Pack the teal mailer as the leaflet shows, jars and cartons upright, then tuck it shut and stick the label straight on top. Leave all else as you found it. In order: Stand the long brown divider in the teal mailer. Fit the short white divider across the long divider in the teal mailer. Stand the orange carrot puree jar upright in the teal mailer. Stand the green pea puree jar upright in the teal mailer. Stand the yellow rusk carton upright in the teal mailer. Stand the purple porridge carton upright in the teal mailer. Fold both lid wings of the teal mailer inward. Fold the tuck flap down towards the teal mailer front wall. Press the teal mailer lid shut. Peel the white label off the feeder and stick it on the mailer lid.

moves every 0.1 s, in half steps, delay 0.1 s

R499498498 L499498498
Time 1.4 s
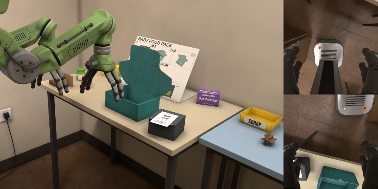C522 R473608511500600500409500542126t518426647i518574647m482574647r482426647e418571462 L412623552500600500591500458126t518574647i518426647m482426647r482574647e348580515

R499504498 L499504498
R497518500e500520500 L499520498e500520500
R496534498e499536498 L497534500e499536498
R496540498e499542498 L497540500e499542498
R499532498e500536500 L499532498e500538500
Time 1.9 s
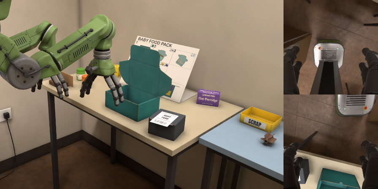C522 R473614511500600500409500542126t518426647i518574647m482574647r482426647e418575462 L412628552500600500591500458126t518574647i518426647m482426647r482574647e348584515

R499520498 L499520498e500524500
hold
hold
hold
hold
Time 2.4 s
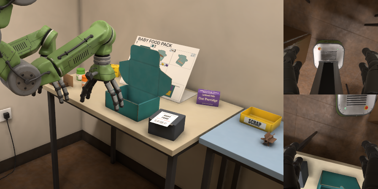C522 R473617511500600500409500542126t518426647i518574647m482574647r482426647e418580462 L412632552500600500591500458126t518574647i518426647m482426647r482574647e348589515

R497500502 L494498502t500499500i500501500m500501500r500499500
R490510520500496500500t500506500i500494500m500494500r500506500e504502502 L474494511500494500500t500494500i500506500m500506500r500494500
R481522538501492502500t500512500i500489500m500489500r500511500e505500504 L450490523500486500500t500488500i500512500m500512500r500488500e488500497
R469532557503488500500i500489500m500489500r500511500e509508509 L427490535500478500500t500488500i500512500m500512500r500488500e464504491
R464538570503484500500t500509499i500489499m500489499r500511499e514520517 L410490543500470500500t500491500i500511500m500511500r500489500
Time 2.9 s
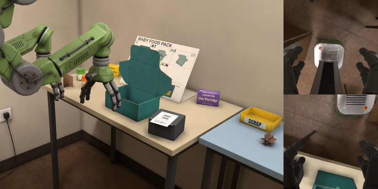C522 R470622518499600500407499537111t518437647i518564647m482564647r482436647e420581464 L403630557500600500594500467110t518563647i518437647m482437647r482563647e343589514

R462542577504480502500t500506500i500489500m500489500r500511500e518522524 L403490547500462500500t500494500i500511500m500511500r500489500
R458544579505478504500t500505500i500489500m500489500r500511500 L402492548500456500500t500495500i500511500m500511500r500489500
R450540578507474503500t500506500i500488500m500488500r500512500 L399492548501452502500t500495500i500511500m500511500r500489500
R442530574507472503500t500507500i500489500m500489500r500511500 L399490548501450502500t500494500i500511500m500511500r500489500e479490491
R430518567508472504500t500508500i500489500m500489500r500511500 L399490548501450502500t500492500i500511500m500511500r500489500e485486493
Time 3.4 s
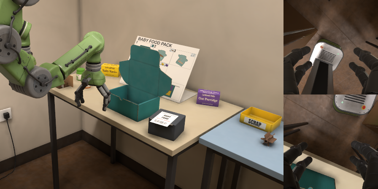C522 R458633540497600503401496516085t518446647i518547647m482547647r482453647e424586471 L377628571501600500600499507086t518554647i518452647m482452647r482548647e334589511

R422508563508470504500t500508500i500488500m500488500r500512500 L398490546501448502500t500492500i500511500m500511500r500489500e490488500
R415500556508468504500t500508500i500488500m500488500r500512500 L399490545500448503500t500491500i500512500m500512500r500488500
R410492550508468504500t500509500i500488500m500488500r500512500 L398488546500450503500t500491500i500512500m500512500r500488500
R408484544510468503500t500509500i500488500m500488500r500512500 L399486548501452502500t500491500i500512500m500512500r500488500
R408480539510466503500t500510500i500488500m500488500r500512500 L401484547501454502500t500490500i500513500m500513500r500488500
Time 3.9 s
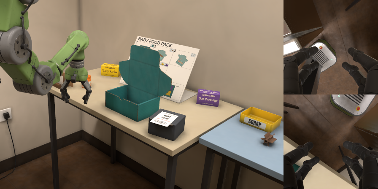C522 R435633555493599507401494486056t518459647i518531647m482531647r482469647e423586477 L350625584501600500586499552055t518541647i518469647m482469647r482531647e332586513

R411476534508468504500t500512500i500487500m500487500r500513500 L404482544500462503500t500488500i500513500m500513500r500487500
R415474529507470503500t500512500i500488500m500488500r500512500 L411480544501468502500t500488500i500512500m500512500r500488500
R426476524507474503500t500512500i500494500m500494500r500506500 L427484535501476502500t500487500i500506500m500506500r500494500
R443480516507480503500t500512500i500496500m500496500r500504500 L446488524501484502500t500487500i500504500m500504500r500495500
R470488507504488502500t500504500i500497499m500497499r500503499 L469492512501492502500t500497499i500506498m500506498r500494498
